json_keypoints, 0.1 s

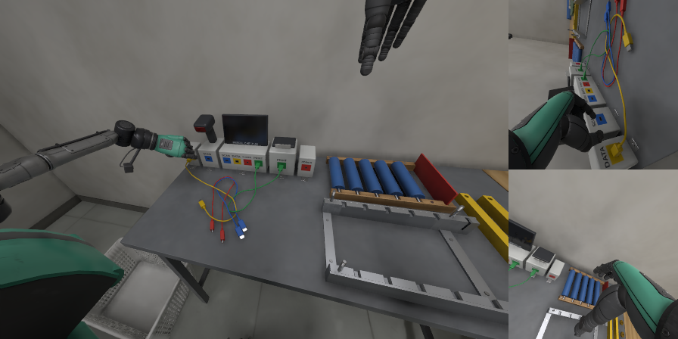R 553 21 1209, 0 0 -100, 100 0 0, 96, tips 15 -12 123, 21 106 124, 4 106 125, -13 107 122, -28 104 102. L 534 541 896, 65 11 -75, -17 99 0, 15, tips 16 -26 124, 15 -68 126, 7 -43 66, -10 -42 58, -21 -40 53. Base. Head 26 30. Camera 157 40 1262, 68 38 -63, 44 -90 -8
{"right": {"points": [553.4, 20.6, 1329.3, 495.3, 20.6, 1209.4, 611.3, 20.6, 1209.2], "thumb": [14.9, -12.0, 123.1], "index": [21.1, 105.6, 124.2], "middle": [3.9, 106.3, 125.3], "ring": [-12.6, 106.7, 121.6], "little": [-28.2, 104.3, 102.2]}, "left": {"points": [455.2, 527.4, 985.9, 530.7, 557.9, 896.1, 536.6, 523.9, 896.2], "thumb": [15.6, -26.1, 124.2], "index": [14.8, -67.9, 125.7], "middle": [6.6, -43.3, 65.8], "ring": [-9.8, -41.8, 57.6], "little": [-21.5, -39.9, 52.8]}, "base": [0.0, 0.0, 0.000], "head": [0.461, 0.524]}

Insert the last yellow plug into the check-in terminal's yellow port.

{"right": {"points": [553.9, 20.8, 1328.9, 495.8, 20.8, 1209.0, 611.8, 20.8, 1208.9]}, "left": {"points": [452.2, 476.6, 1005.1, 526.3, 509.9, 914.6, 533.4, 471.2, 914.8], "thumb": [15.2, -22.5, 124.2], "index": [14.5, -70.8, 125.6], "middle": [6.6, -43.7, 69.6], "ring": [-9.8, -39.7, 61.8], "little": [-21.2, -39.4, 55.1]}}
